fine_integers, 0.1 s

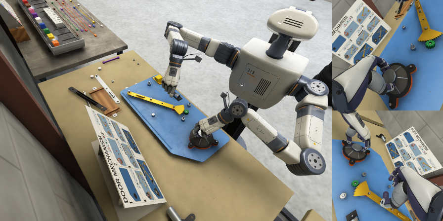R 421 -300 163, 0 0 -100, 91 42 0, 22, tips 16 21 107, 16 73 108, 6 44 74, -10 40 66, -21 39 59. L 467 -66 80, 0 1 -100, -75 66 1, 40, tips 15 -19 124, 24 -74 125, 6 -73 125, -10 -42 56, -22 -42 51. Base. Camera 979 69 826, -52 -37 -77, -64 77 6
42131,-29996,16293,-16916,-26457,27,2223,1618,2102,10659,1645,7290,10805,611,4360,7402,-978,4028,6564,-2126,3948,5920,46675,-6596,7965,-12941,28612,155,3959,1522,-1914,12432,2391,-7430,12532,600,-7315,12489,-1000,-4219,5599,-2183,-4172,5100,0,0,0

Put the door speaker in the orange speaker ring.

42111,-29998,16304,-16916,-26459,24,2228,1625,2069,10670,1632,7283,10808,614,4368,7326,-983,4046,6568,-2099,3947,5922,46638,-6582,7663,-12941,28608,139,2460,1817,-5026,11525,2163,-5724,12128,526,-5821,11992,-1049,-4169,5612,-2113,-4091,5181,0,-2,0
